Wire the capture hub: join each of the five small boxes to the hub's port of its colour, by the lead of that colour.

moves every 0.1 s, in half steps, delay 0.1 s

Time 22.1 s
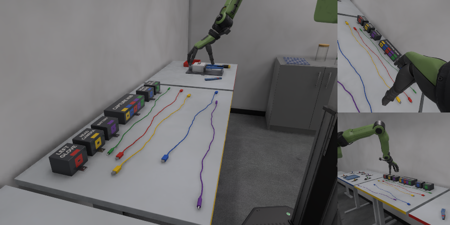C524 R539560552500600500400500494096t515488623i521606624m504606625r487607622e601452576

hold
Rm500498500
Ri498500500m500481499r500489501
Ri496500500m500456485r500458494
Ri495500500m502444462r502436467
Rm502457456r503448447
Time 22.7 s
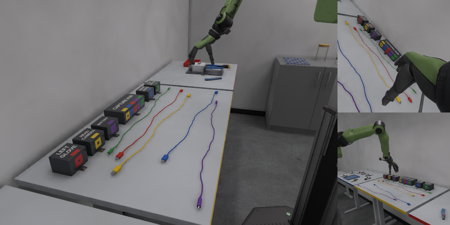C524 R539560552500600500400500494087t515488623i518605624m504574618r487579621e601452576

Ri498500500m502481468r502476456
Rr501496478
Rm500499494r500499493
Rt500501500i499499500m500500495r500500495
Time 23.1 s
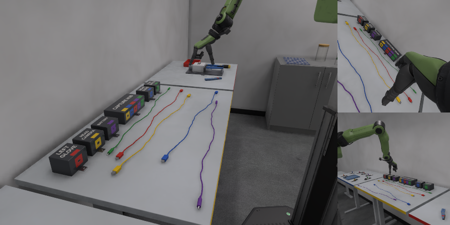C524 R539560552500600500400500494072t515488623i516605624m506544579r490540571e601452576

R502500502500504502500t500509501i499491501
R505502509498510504500t500513501i500489501
R510504515495516506500t500514499i500485496
R516506522493522509500t500512494i500487491
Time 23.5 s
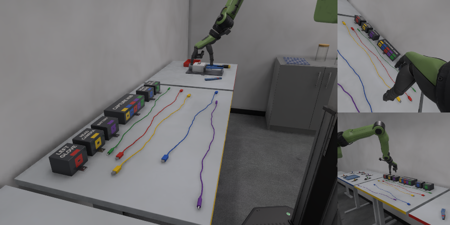C524 R540560554498600499400498499056t515498624i515595625m506544574r490540566e603453576

R519508524491528511500t500513487i501485483
R521512526489534511500t500511484i501489486
R521512526489536511500t501511488i501490492
R521514524491536513500t501512493i501490498
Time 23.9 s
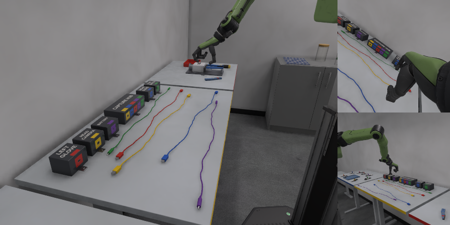C524 R544562559490599493402492520031t516514610i516577608m506544574r490540566e614461581

R522516520491536511500t501510498i500495500
R522518519489536511500t501504499i501495500
R520518518489538509500i500497500
R518520516489538509500t500499500
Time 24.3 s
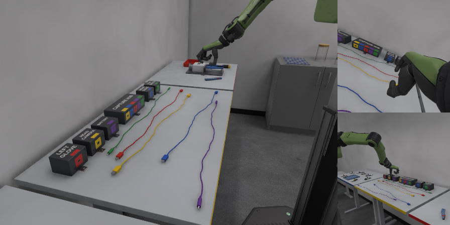C524 R548565563480597490412486545018t517524606i517569608m506544574r490540566e629474583

R519522514489538509500t500502500i500498500
R519524510489536507500t500504500
R517526510489536507500t500502499i501497499r500500499
R515526508489538505500t501508497i502491496m500500497r500500497
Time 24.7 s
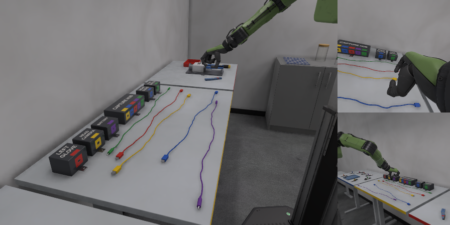C524 R551570566472595489428487568014t517526606i517567608m506543574r490540566e640488580

R513528507489538505500t500502500i500497499m501500500r500500499
R510528505490538503500t500500501i499503501m500500501r500500501
R510532503490538503500
R508532499488538501500
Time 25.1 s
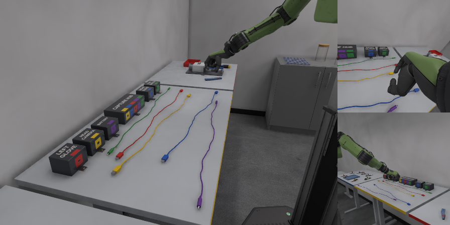C524 R554576567466593490450491586011t517528606i518565607m506543574r490540566e648504574

R506532497488536501500i500501500
R507532495488536499500
R505534494486538498500
R503534492486538498500
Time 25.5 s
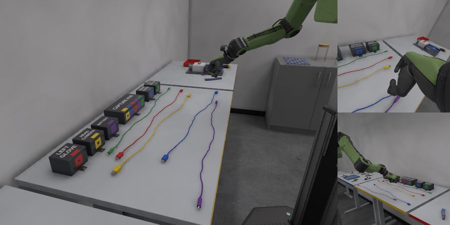C524 R555583566463593491474499597013t517527606i517567607m506543574r490540566e650518564

R503534490486538496500
R501532488489536495500
R499532488489536495500
R499532488487536495500
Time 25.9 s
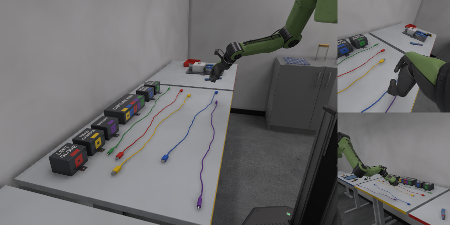C524 R556590564463593492500509600013t517527606i517567607m506543574r490540566e647529554

R498532486487538495500
R498532484487538493500
R498530480489536491500
R498530478489536491500
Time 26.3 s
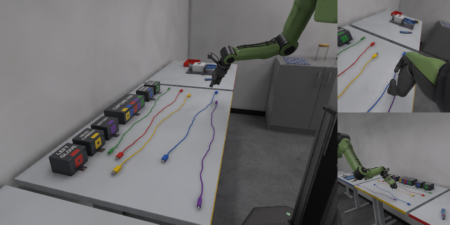C524 R555597561465593493528517595013t517527606i517567607m506543574r490540566e640536545

R497528475489536491500
R495528475489536491500
R495528473491536491500
R495526469491538489500
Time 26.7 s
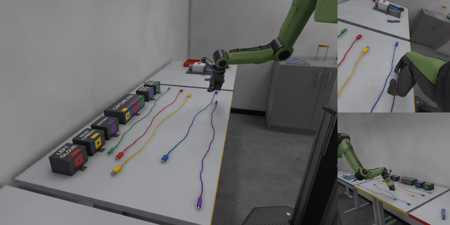C524 R555603556469595494552522583013t517527606i517567607m506543574r490540566e631541537

R496524467491538487500
R494522465493536487500
R494522461493536487500
R494520459495536487500
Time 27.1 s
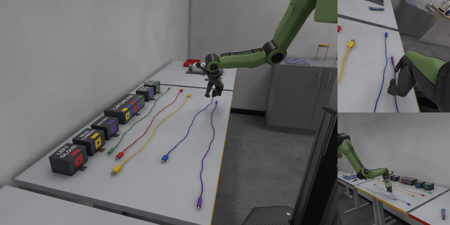C524 R554608550476597496574521564013t517527606i517567607m506543574r490540566e620543529

R495516455496536485500
R495512451498536484500
R495508449498536482500
R496506447500534482500
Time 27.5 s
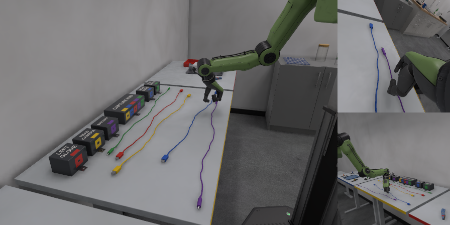C524 R553611540486599498590514542013t517527606i517567607m506543574r490540566e609543522

R497502449502530482500
R498500460502522486500
R499498476501514490500
R499500488
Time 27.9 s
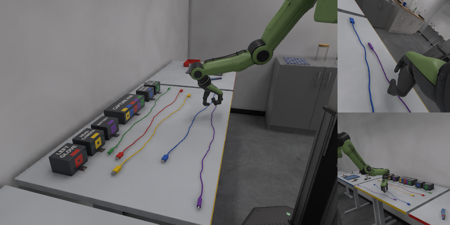C524 R553612531497600501597503524013t517527606i517567607m506543574r490540566e598540515

hold
hold
hold
B500500505
B500500516
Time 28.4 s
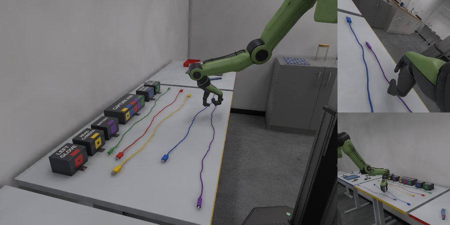C524 R553612530498600501597502523013t517527606i517567607m506543574r490540566e596539514

B500500526
B500500525
B502500513
B511500503
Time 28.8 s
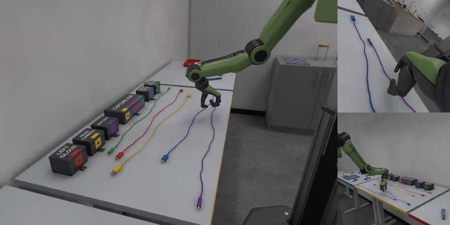C524 R549612524498600501596502528013t517527606i517567607m506543574r490540566e593539511

B526500499
R496502502 B542500499
B553500499
B558500499
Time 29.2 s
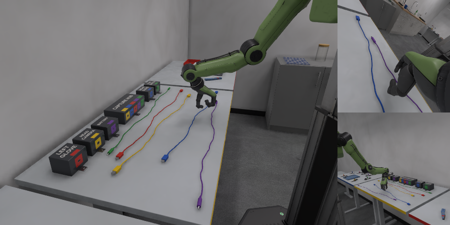C524 R541611523497600501596502529013t517527606i517567607m506543574r490540566e584540509

B557500500
B550500500
B537500500
B521500500
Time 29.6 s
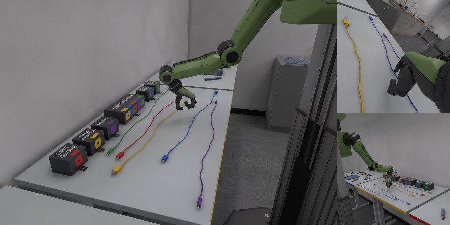C524 R516612520498600501596501529013t517527606i517567607m506543574r490540566e561539507

B506500497
B499500487
B498500473
R504500502 B500500457
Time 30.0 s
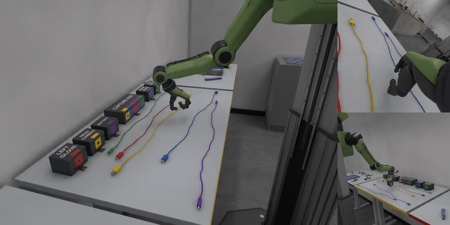C524 R512612521498600501596501528013t517527606i517567607m506543574r490540566e556539507

R498502502 B501500445
B501500435
R500500500 B500500428
B500500423
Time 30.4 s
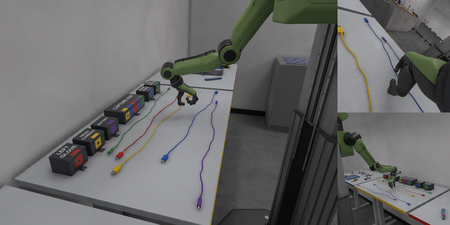C524 R523612536498600501599501514013t517527606i517567607m506543574r490540566e565540515

R504498500 B500500421
B500500423
B500500427
B500500435
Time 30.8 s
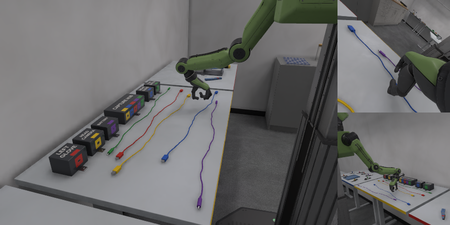C524 R544612555499600502600502491013t517527606i517567607m506543574r490540566e580540525

B500500445
B500500457
B500500470
R498500498 B500500485
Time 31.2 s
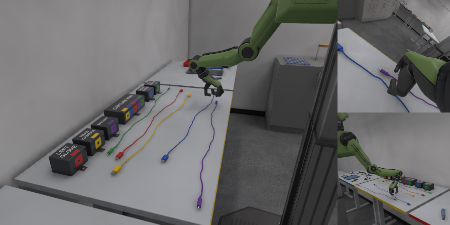C524 R562612565499600502597502475013t517527606i517567607m506543574r490540566e593539531

R496500498
hold
hold
hold
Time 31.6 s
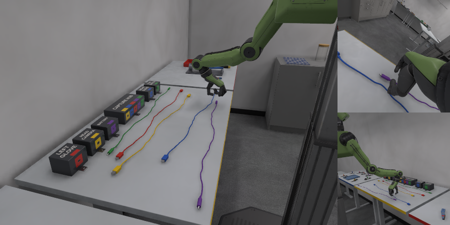C524 R564612567499600502596502472013t517527606i517567607m506543574r490540566e594539531

hold
R500500500
R498506500
R498510500e500510500
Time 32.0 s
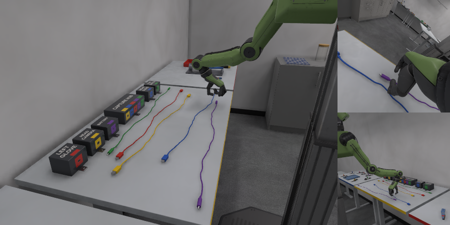C524 R564612567499600502596502473013t517527606i517567607m506543574r490540566e594539531

R500508500e502514500
hold
hold
R500500498
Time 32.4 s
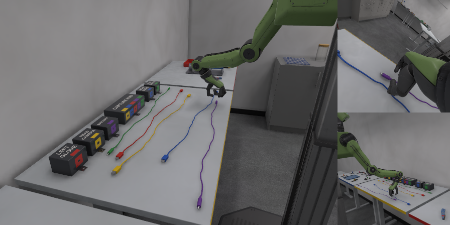C524 R564613567499600502596502473013t517527606i517567607m506543574r490540566e594541531

hold
hold
R507506495
R513512487498500498500
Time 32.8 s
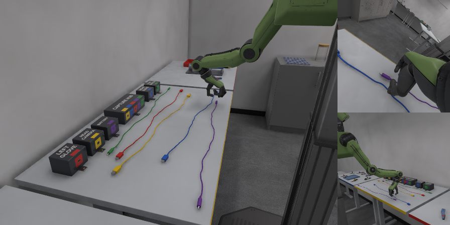C524 R564613566499600502596502473013t517527606i517567607m506543574r490540566e594541531

R513512487
R507504495498500498500
hold
hold
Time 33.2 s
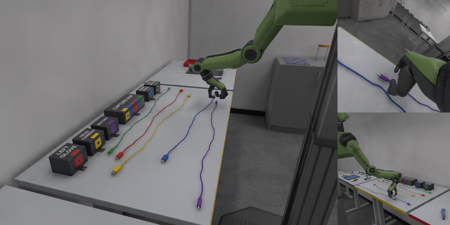C524 R567615564500600501596500473013t517527606i517567607m506543574r490540566e596542530

R500500500
hold
hold
R499510506
R501524512498498502500
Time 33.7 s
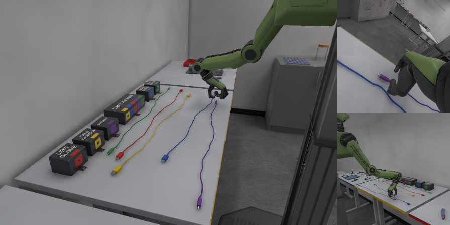C524 R567615565500600501596500473013t517527606i517567607m506543574r490540566e596542530

R500536516
R502542514498500502500
R501536508498502502500
R500524502
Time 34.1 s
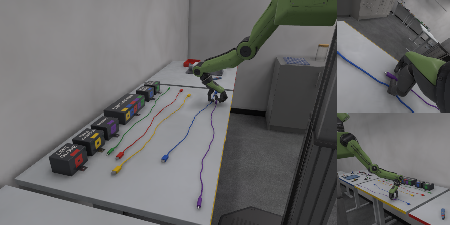C524 R567623568500600499596500473013t517527606i517567607m506543574r490540566e591539533

R498510500
hold
Ri499500502
hold
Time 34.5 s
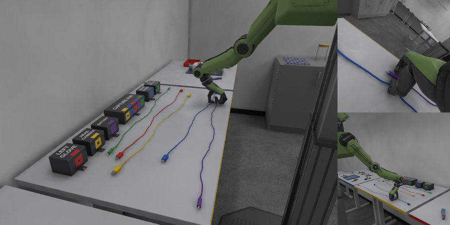C524 R567624568499600499596501472012t517528606i518567606m506543574r490540566e587536535

Rt501499501
hold
R500502500t501503501i500497502
Rt500505500i500496501
hold
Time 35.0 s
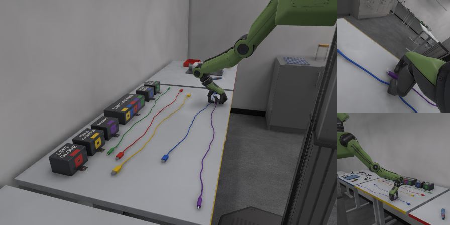C524 R567624568499600499596500473012t517528606i517566607m506543574r490540566e588537535

Ri500495500
Rt501502500i501495500
Rt501502500
Rt500502500i500496500
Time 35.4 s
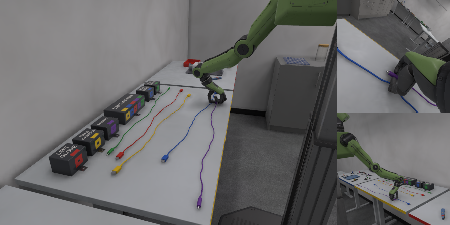C524 R567624568499600499596500473005t517532606i518561607m506543574r490540566e588537535

Rt500503500i500496501
Rt500504500i500496501
Rt501504498i501497499r500500499
Rt502515492i503487492m500500497r500500497
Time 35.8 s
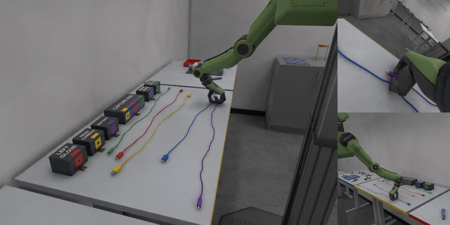C524 R567624568499600499596500473002t517534607i518557608m506543574r490540566e588537535

Rt504523485i505479485
Rt504525483i505477483m500500497r500500497
Rm500500497r500500497
Rm500500497
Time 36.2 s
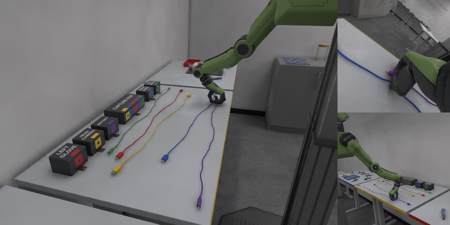C524 R567624568499600499596500473000t518537604i519556607m506543572r490540563e588537535

Ri505477483m500500497r500500497
Rt503524484m500500497r500501497
R500502500
R500496500500500500500m500500497r500501497
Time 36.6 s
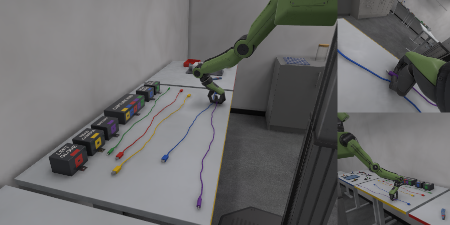C524 R567624568499600499596500473000t518537605i519557607m506544568r490540560e588537534

R500486500
R500472502502496500500m500500497r500501498
R500462502502492502500
R502460504501484508500
